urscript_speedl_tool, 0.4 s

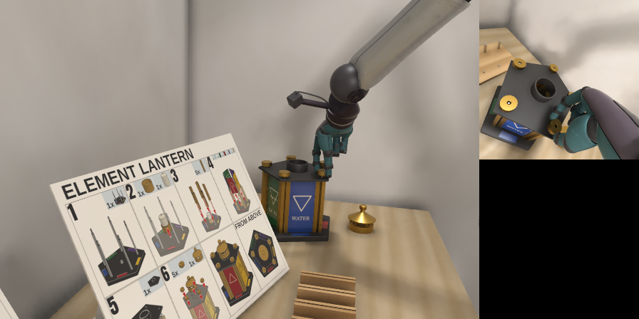R 200 287 994, 0 100 0, 0 0 100, 5, tips 5 33 124, 26 60 126, 7 45 69, -10 42 62, -21 40 56. Base. Camera 1255, 1 26 97, 100 -3 0

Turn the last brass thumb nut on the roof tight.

speedl(in_tool([0.000, 0.000, 0.000, 0.00, 0.00, 0.00]), a=5)
rq_move(255)
set_thumb([0.013, 0.000, -0.002])
set_index([-0.011, 0.004, -0.002])
set_middle([0.000, 0.000, 0.000])
set_ring([0.000, 0.000, 0.000])
set_little([0.000, 0.000, 0.000])
set_base([0.000, 0.000, 0.000])
